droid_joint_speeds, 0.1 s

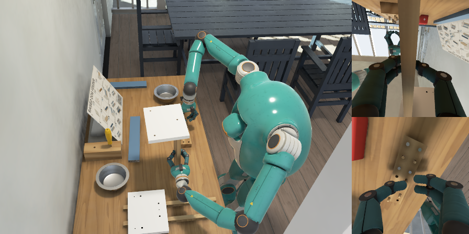R joints 93 82 -107 134 -104 60 49, 315 -270 84, 0 -1 -100, -91 -41 0, 12, tips 0 -15 129, 12 14 130, -12 14 130. L joints 42 50 -57 95 -17 41 -23, 409 11 144, 2 -100 1, 100 2 -1, 11, tips 0 13 144, 12 -15 146, -12 -15 146. Torso joints 474. Base. Camera 568 958 1283, -11 -72 -68, -99 12 4

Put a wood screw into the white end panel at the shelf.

[-0.24, -0.18, -0.07, -0.16, -0.25, -0.15, 0.09, 0.91, 0.000, -0.002, 0.011, 0.000, 0.003, 0.011, 0.000, 0.000, 0.000, -0.02, -0.03, -0.02, -0.04, 0.00, 0.02, -0.01, 1.00, 0.000, 0.000, 0.000, 0.000, 0.000, 0.000, 0.000, 0.000, 0.000, 0.008, 0.000, 0.000, 0.00]
